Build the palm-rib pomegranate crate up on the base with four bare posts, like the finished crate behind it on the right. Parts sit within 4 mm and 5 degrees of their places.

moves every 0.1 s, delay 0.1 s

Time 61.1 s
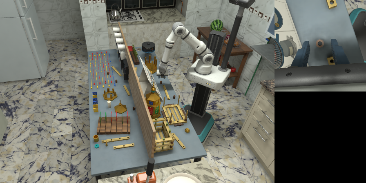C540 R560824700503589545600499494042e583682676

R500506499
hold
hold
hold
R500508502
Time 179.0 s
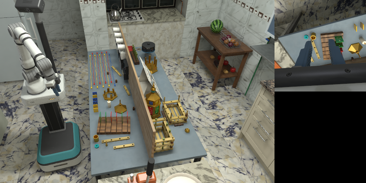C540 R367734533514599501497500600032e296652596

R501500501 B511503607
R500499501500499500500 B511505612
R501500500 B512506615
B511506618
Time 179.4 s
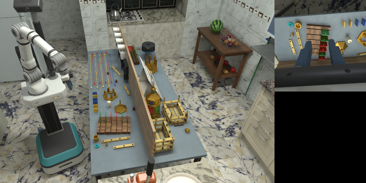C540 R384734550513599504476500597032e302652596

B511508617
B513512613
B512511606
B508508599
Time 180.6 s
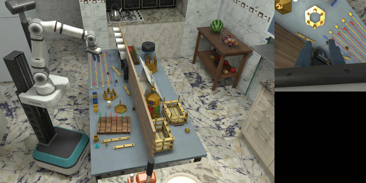C540 R415735639506599511413499550032e323652611

B507517555
B505516551
R502501499 B502514551
R494495494501501499500 B504517549
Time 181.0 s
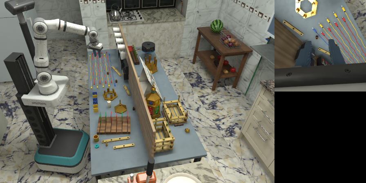C540 R412735657504599512406499535032e326652614

B503519538
B501517528
B499517525
R497497496 B498518519
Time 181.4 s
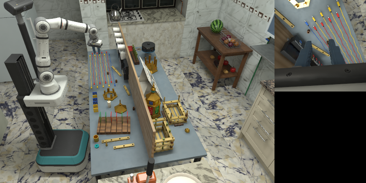C540 R408735669503599513403499524032e327652618

B497519512
hold
hold
hold
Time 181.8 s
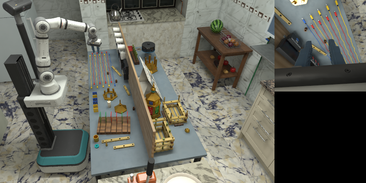C540 R406734672503599514402500521032e328652618

hold
hold
hold
hold
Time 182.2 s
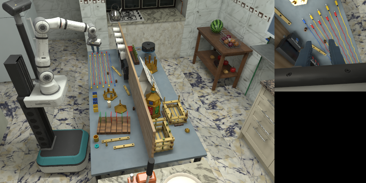C540 R406734671503599514402500521032e328652618

hold
hold
hold
R507507494500501500500 B500500500
R516516486501502500500
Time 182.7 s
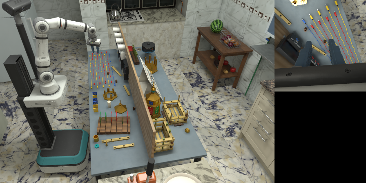C540 R406734671503599514402500521032e327652618

R528527477502505500500
R533533470502509499500
R537536467503512498500
R540539466504514498500
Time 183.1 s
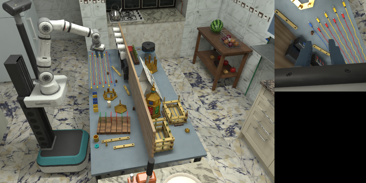C540 R418746661505599516405500531032e338654619

R541540465504516498500
R540539465503517497500
R540538465503517497500
R541539465504517497500
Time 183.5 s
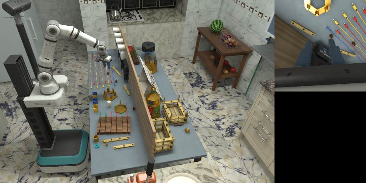C540 R433761648511597520413500549032e349658618

R542539465504517496500
R541539465503517496500
R540539465503517496500
R541539465503517495500
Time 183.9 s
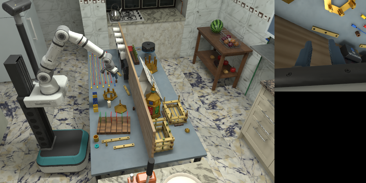C540 R451778634520596522428499569032e366666614

R541539465502517495500
R541539465502517495500
R541540466502516495500
R540541466502516495500
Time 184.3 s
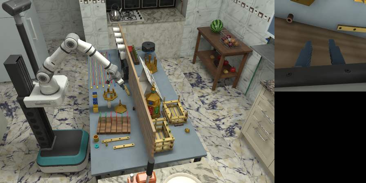C540 R469795619531593519447500585032e382679608

R537542469502515496500
R534542474501513496500
R526540481500509497500
R516535489500506498500
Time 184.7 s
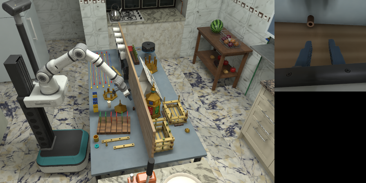C540 R485813605539591514466500594032e395696602

R508526495
R503517499500501499500
R501508500
hold
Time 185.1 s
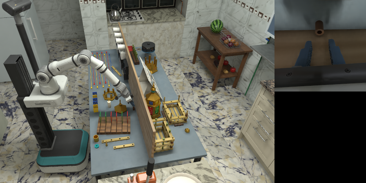C540 R490825602542590512472500596032e401706600

hold
hold
hold
R503508501
R506517501
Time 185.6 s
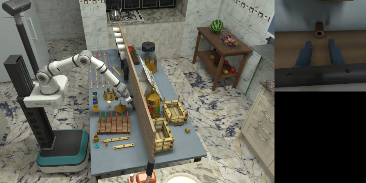C540 R490826602542590512472500596032e401707600

R506525501
R505525501
R502520501
R500514500
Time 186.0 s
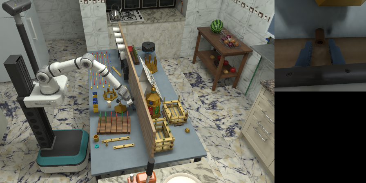C540 R492835603542590512472500596032e405715600

R500507500
hold
hold
R500500500500500500480
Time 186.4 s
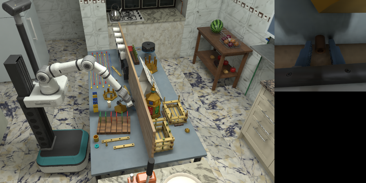C540 R492839603542590512471500596032e406718600

hold
hold
R499499500
hold
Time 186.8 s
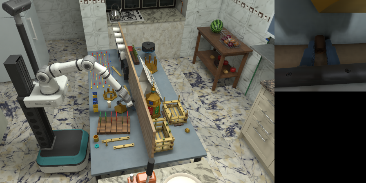C540 R493839603542590512471500596020e406718600

hold
hold
R500500500500500500490
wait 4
R500488500
R500476499
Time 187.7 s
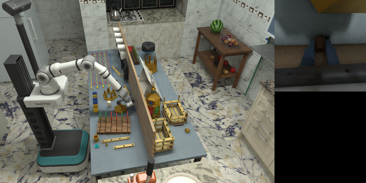C540 R492838603542590512471500596019e406718600

R497467498500501500500
R493462496500503500500
R490451491500506501500
R487443486500509501500
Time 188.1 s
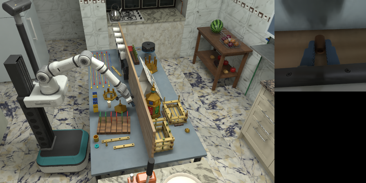C540 R491823602542590511475500597019e401708600

R487438483500513501500
R489437483500516501500
R491437483500518501500
R491437482500519500500
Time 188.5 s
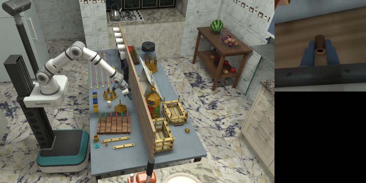C540 R485797594543590502495500600019e390689600

R491437481500519500500
R490437481500519500500
R491437481500519500500
R491437481500519500500
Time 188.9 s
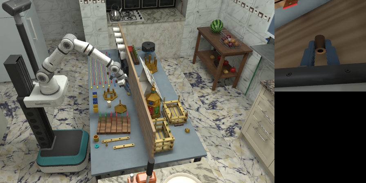C540 R481770586542590490523500597019e377675601

R491439482499517500500
R491442483499515500500
R492451486500511500500
R494460489500507500500
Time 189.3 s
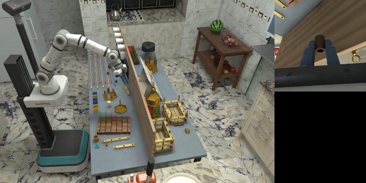C540 R477744579539590480546500589019e367667601

R496472492
R498482495500501500500
R499492498
R500497499
